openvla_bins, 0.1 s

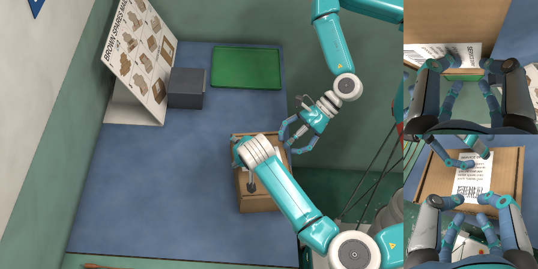R 235 25 1195, -67 69 29, 31 -10 94, 30, tips 0 -22 123, 22 0 123, 0 22 123, -22 0 123. L 119 46 1190, -2 2 100, -69 72 -3, 38, tips 0 25 123, 27 0 123, 0 -26 123, -26 0 123. Base. Camera 1821, 0 -64 -77

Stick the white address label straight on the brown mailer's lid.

127 128 128 128 128 128 61 128 128 128 128 128 128 128 128 128 128 128 128 128 128 128 128 128 128 107 128 128 128 128 128 128 128 128 128 128 128 128 128 128 128
